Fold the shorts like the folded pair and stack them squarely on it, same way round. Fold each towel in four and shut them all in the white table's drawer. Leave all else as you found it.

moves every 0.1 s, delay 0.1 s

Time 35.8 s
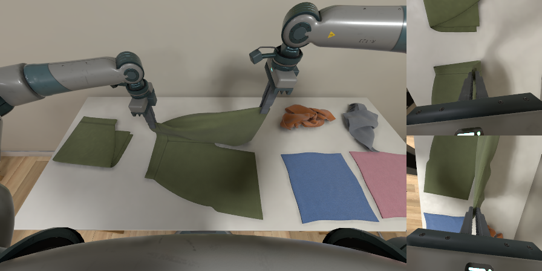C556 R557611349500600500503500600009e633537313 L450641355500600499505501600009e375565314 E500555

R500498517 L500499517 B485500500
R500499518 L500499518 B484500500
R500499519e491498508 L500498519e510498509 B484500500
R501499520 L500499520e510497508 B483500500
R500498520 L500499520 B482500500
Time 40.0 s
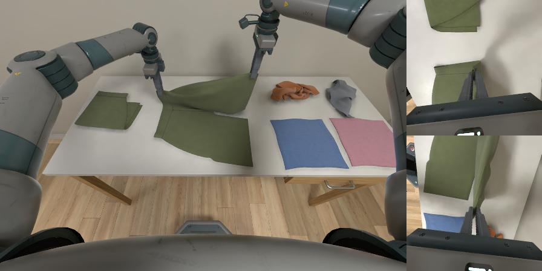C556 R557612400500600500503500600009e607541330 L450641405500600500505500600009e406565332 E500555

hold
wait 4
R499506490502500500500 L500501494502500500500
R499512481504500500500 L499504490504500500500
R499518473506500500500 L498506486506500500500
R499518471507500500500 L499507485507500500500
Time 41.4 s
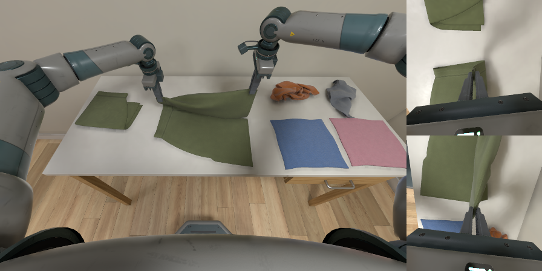C556 R556624384501599513504487599009e622545323 L449646397501599513505487599009e392569325 E500555

R499521471506500500500 L499508485507500500500
R498520472506500500500 L499508485506500500500
R498520472506500500500 L499508486506501499500
R498521473506500500500e509510494 L499508486506501499500
R498522472506501500500e509511494 L499508486507500499500
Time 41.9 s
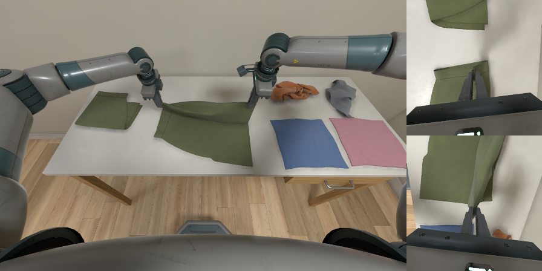C556 R555633374501597522504478597009e628550319 L449650392502598522506478597009e385571321 E500555

R498521473506501500500e507511495 L499509486506500500500
R498522472506500500500 L500509486506500500500
R499522473506500499500 L499509486506500500500
R499522473506500499500 L499509486506500499500e489505491
R499522474507501499500 L499509486507500499500
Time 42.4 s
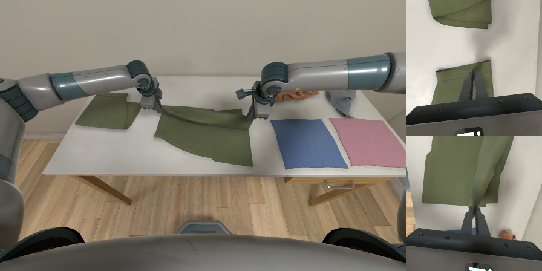C556 R555642363502595531504469595009e631555316 L449654387502595531505469595009e380574316 E500555

R498522473507501500500 L498509486507500499500
R498522473507500500500 L499509486507500500500
R498522473506500500500 L499510487506500500500
R499522474506500500500 L499510487506500500500
R499523474506500500500e498523498 L499510487506500499500
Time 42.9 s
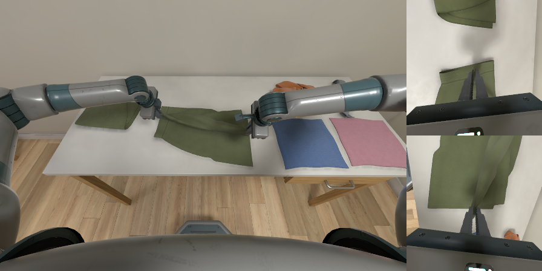C556 R554651353502592540505460592009e633564315 L448658382502592540505460592009e376577312 E500555

R499523474506500500500 L499510487507501499500
R498523474507501499500 L499510487507501499500
R498523474507501499500 L499510487506500500500
R498522476506501499500 L499509488506500500500
R499516482504500500500 L499507491
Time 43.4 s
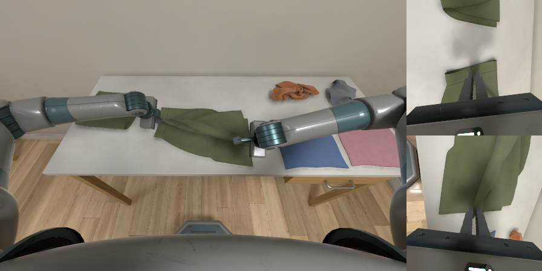C556 R554661343503588548505452587009e632576314 L448662377503588548505452588008e372582308 E500555

hold
hold
hold
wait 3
R500499495 L500498498
R500498492 L500498496
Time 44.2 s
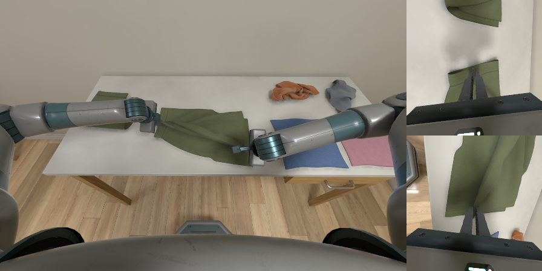C556 R553663340503587550505450587009e631578313 L448664376503587549506450587008e372583307 E500555

R500498488 L500499495
R500498487 L500499494
R500499487 L500499494
R500499488 L499499495
R500499488 L499499495
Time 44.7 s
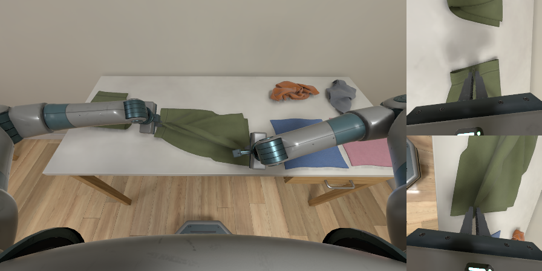C556 R553663336503587550505450587009e632580313 L448664374503587550506450587008e371583306 E500555

R500498488e498501501 L500499495
Re498500501 L500499496
R500499494
R501499497
hold
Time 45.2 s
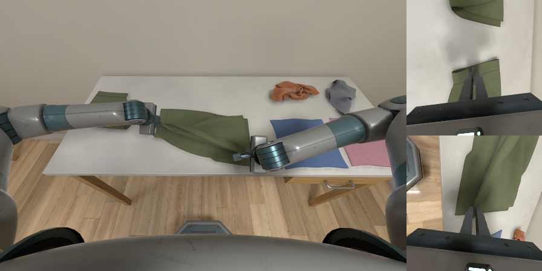C556 R553663333503587550505450587009e631581313 L448664373503587549506450587007e371584306 E500555

hold
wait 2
R500499499501500500540 L500499499501500500540
R500499499501500500540 L500499499501500500540
R500499499500500500538 L500499499501500500539
R500499499500500500500
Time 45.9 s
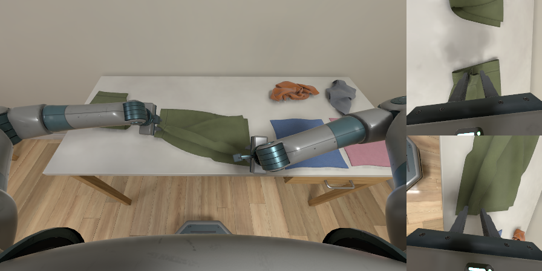C556 R553663333503586550505450586059e631581313 L448664373504587550506450586046e371584306 E500555

L500499499
hold
hold
hold
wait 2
R500494496498500500500 L500495495498500500500
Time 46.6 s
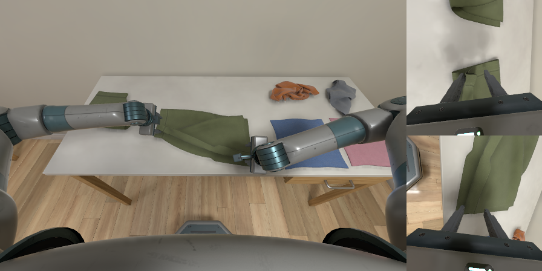C556 R553663333503587550505450586060e631581313 L448664373503586550506450586060e371584305 E500555

R500486491495500500500 L500487488495500500500
R501476488493500500500 L500478483492500501500
R501471488491500500500e505471504 L499473481491500501500
R503469491490500501500e508465501 L496471482490500501500
R507470495490500501500 L492471485490499501500
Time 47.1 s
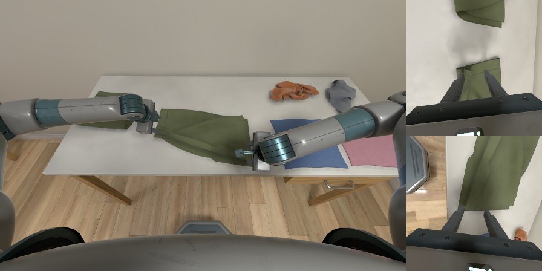C556 R553655329503591542505458591060e633573314 L447656368503591542506458591060e369578306 E500555

R512471498490500501500 L488471488490500501500
R517473499490500500500 L485473490490500501500
R521475500490500500500 L481474491490500501500
R524478502490500500500 L478476492489500501500
R525480503490501501500 L476478493489500500500
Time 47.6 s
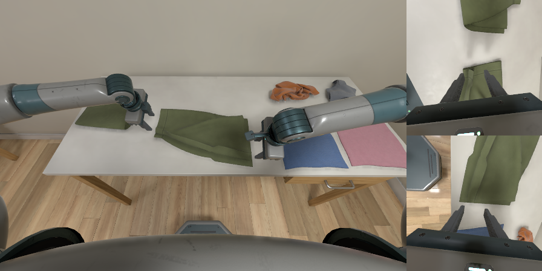C556 R560644329502596528505472596060e641560308 L441646364502596528506472596060e366569305 E500555

R526482505490501501500 L474479494490500501500e492481494
R522486505492500501500 L478483494492500500500
R514491503495500500500 L486489496
hold
R501498499499500500500
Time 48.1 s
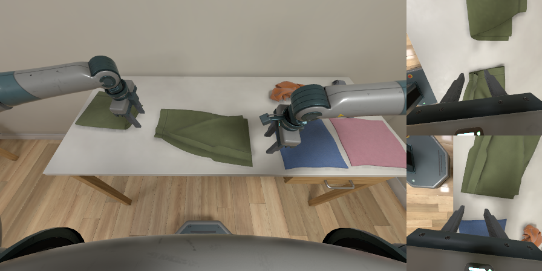C556 R568639331501598518506482598060e648554300 L433640362502598518506481598060e362564302 E500555

R500499499
L500499499
hold
R499499500500501500540 L501499499500501501540
R496500505500508500540 L506499502499507501540
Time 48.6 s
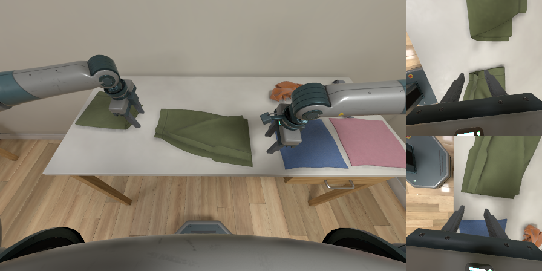C556 R568639331501598518506482598060e648554300 L433640362501598518506482598081e362564302 E500555

R492500510499515501540 L512500505499515502529
R490501514499521502540e485501517 L517500507498521502500
R489501515499523502540e485500518 L519501507498523503500
R488501514499524502540e483501519 L520501507499524503500
R488502514499524502540e483503519 L519501507499524502500
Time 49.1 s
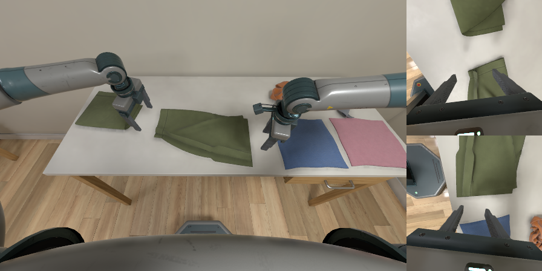C556 R564640336503599515532484593096e642554306 L439640365502599515532485593110e367564307 E500555

R487502514498524502514 L519502507499524502500
R487503514498524503500 L519502507499524502500
R487504515499524503500 L519504506499524502500
R488505514499524502500 L519504506499524502500
R488505514499524502500 L518505506498524502500
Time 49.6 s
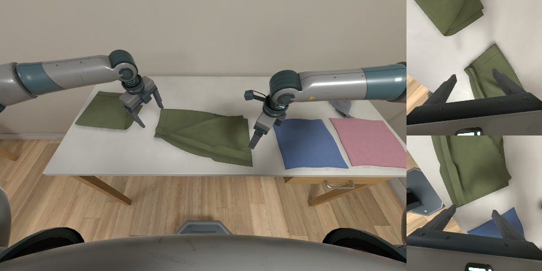C556 R559641342505599511562488577110e636557313 L447642368504599512562488577110e374564313 E500555

R487505513499524502500 L518505506498524503500
R487506512499524502500 L518506506499524503500e520499516
R486507512499524502500e483505514 L518507505499524502500
R486509511499524502500 L518507505499524502500
R486509511499524503500 L517508504499524502500
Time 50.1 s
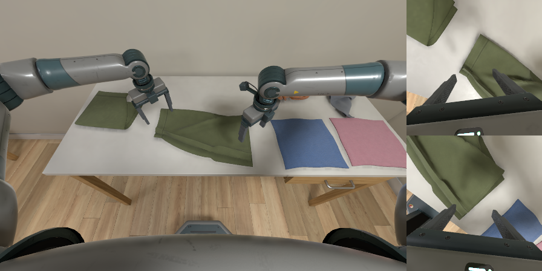C556 R553644348505600507585492552110e629559318 L454644371504600508585492551110e381564319 E500555

R486510509499524503500 L517509504499524502500
R485511508499524503500 L517510503499523502500
R485512506499524502500 L517511502498523502500
R485513504499524502500 L516512502498524502500
R485514502498524502500 L515512501499524503500
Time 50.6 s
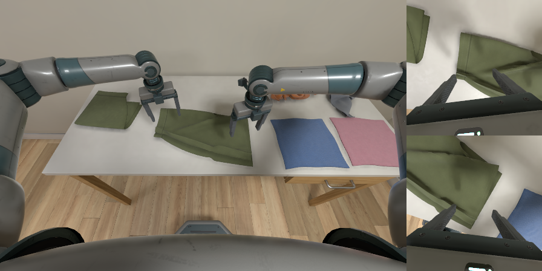C556 R547649351504600504598495520110e623563322 L461648372503600504598496520110e389566324 E500555

R486514500499524502500 L514513501499524503500
R486515499499524502500 L514514499499524502500e520504510
R487516498499523502500 L512515499499524502500
R488517498499522502500 L511516499499522502500
R489518497499520502500 L509518499499520502500
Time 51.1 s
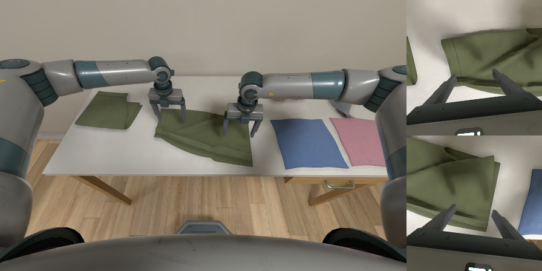C556 R542656352502600500599498486110e619570324 L467655373501600502599499486110e396568327 E500555

R492518498499514502500 L507519499
R495519498 L504519499500507501500
R497519499 L502519499
R499520499 L501519499
R499520499 L501520499
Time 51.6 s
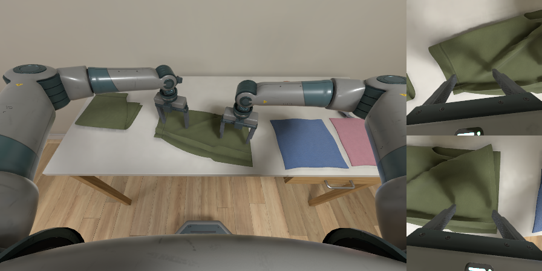C556 R540664351500600499596500474110e617576324 L469664372500600501597501474110e399573328 E500555

R500519499 L500518500
R500514499 L500513499
hold
hold
hold
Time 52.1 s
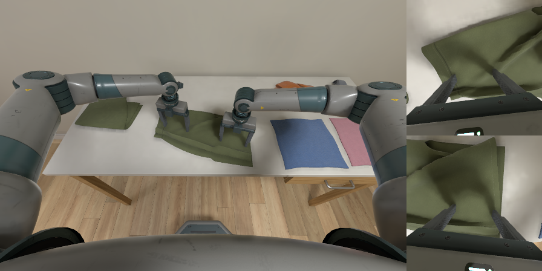C556 R540670351500600499597500474110e616579323 L469669373500600501597501474110e400576328 E500555

hold
hold
R498499493e498497502 L498499492
R496498486 L496499486
R494498480 L494499480
R494498478 L494498479
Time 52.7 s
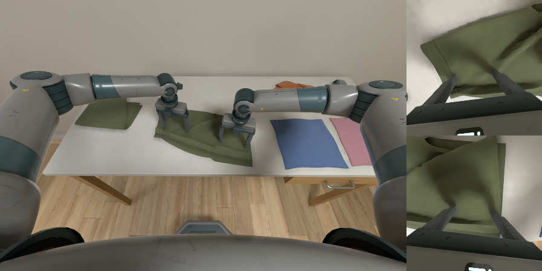C556 R539669348500600499597500474110e616579323 L468669369500600501597501474110e398576327 E500555

R495498478 L495498478
R495499479 L495498478
R495499479 L495499478
R494499479 L494499479
R494498478 L494498479e490498495
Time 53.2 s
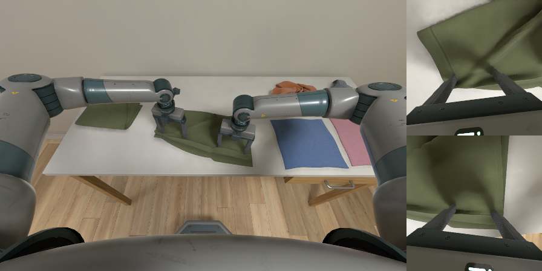C556 R537669340500600500597500474110e617580323 L466669361500600501597501474110e393576324 E500555

R494498479 L495498479e490497495
R496498485 L496498485
R498499492
hold
hold
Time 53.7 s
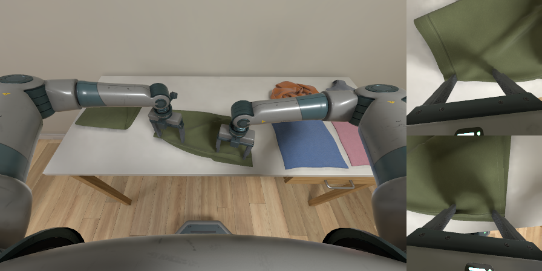C556 R535669335500600500597500474110e617581323 L464668356500600501597501474110e390575323 E500555

hold
hold
hold
R499499494 L499498494
R497498489 L498496489
R496498484 L496495485
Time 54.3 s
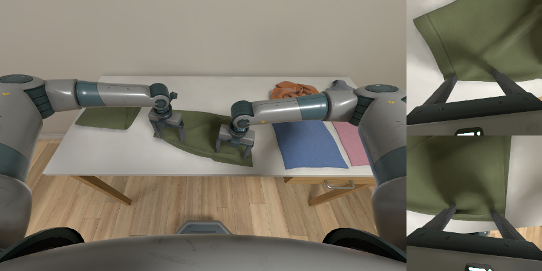C556 R535669333500600499597500474110e616581323 L464668355500600501597501474110e389575323 E500555

R496498483 L496494484
R496499482 L495495484
R496499483 L496495485
R495499482 L496495485
R495499484 L496495486
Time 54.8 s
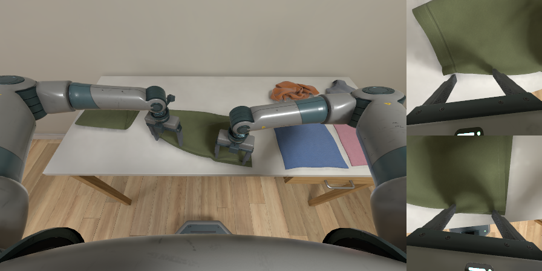C556 R533668327500600500597500474110e616583323 L463666349500600501597501474110e386574321 E500555

R497499488 L497496489
R499499493
R500499497
hold
hold
hold
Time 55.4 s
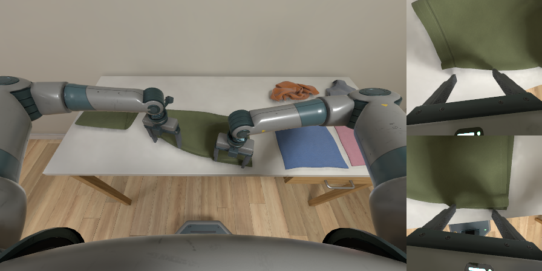C556 R532668324500600499597500474110e615584323 L462665346500600501597501474110e385574320 E500555

R500485498500498500460e499488504 L497481502500499500460
R499472497501497500500e500480506 L493463505500497500500
R498460498501496500500 L488449511500496499500
R498457498500495500500 L483448515499495500500
R496457502500495500500 L478452521499495500500
R495458507500495500500 L474456527499495500500
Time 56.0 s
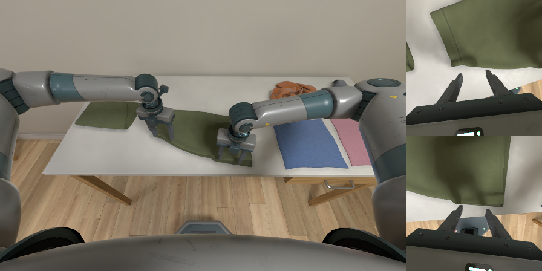C556 R532656324500600500598500479070e615575325 L458650350500600501598500479070e380564318 E500555

R492461513500495500500 L471461532500495500500
R490463518500495500500e490473509 L469466535500496500500e491479494
R488466523500495500500e489474509 L467471537500496500500
R487469526500495500500 L465475540500495500500
R487472529500495500500 L465480541500495500500
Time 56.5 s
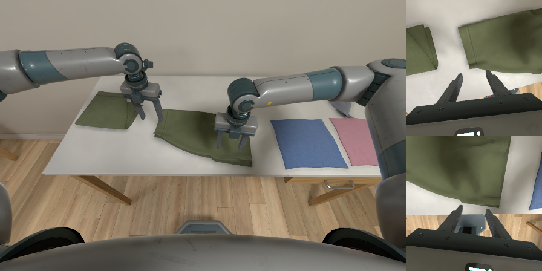C556 R528641330500600500599500486070e612564329 L445636364500600500599500485070e376556315 E500555

R486475531500495500500 L465485542500495500500
R486477533500495500500 L464489543500496500500
R486480532500496500500 L466492541500496500500
R490486523 L475495529
L487498515501498501500
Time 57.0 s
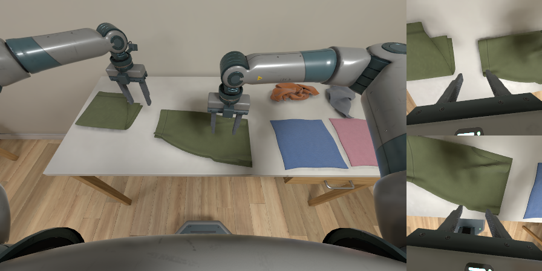C556 R522632343500600500600500492070e605559332 L431631381501600499600499492070e377555316 E500555

hold
hold
hold
hold
hold
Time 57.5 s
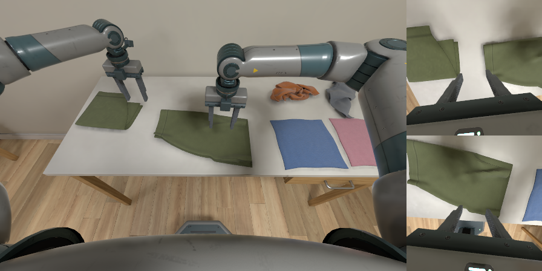C556 R521631345500600500600500493070e605558332 L428631384500600500600500493070e377555316 E500555

hold
R501500499
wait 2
B503500500
B511500500
B523500500
B534500501
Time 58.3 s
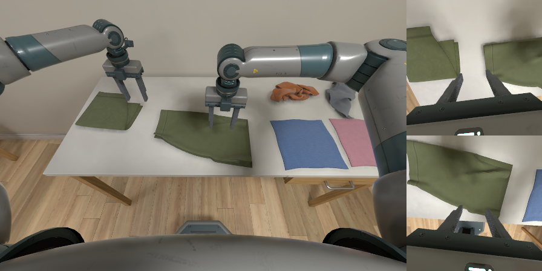C556 R521631346500600500600500493070e605559335 L429631385500600500600500493070e377555319 E500555

B541500501
B545500501
B544500501
B538500501
B529500500
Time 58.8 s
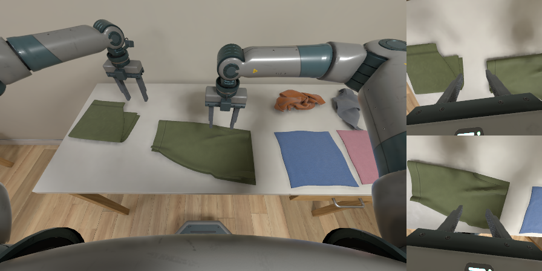C557 R521632345500600500600500493070e605558333 L429632384500600499600500493070e377555317 E500555

L501496496 B517500500
hold
hold
hold
hold
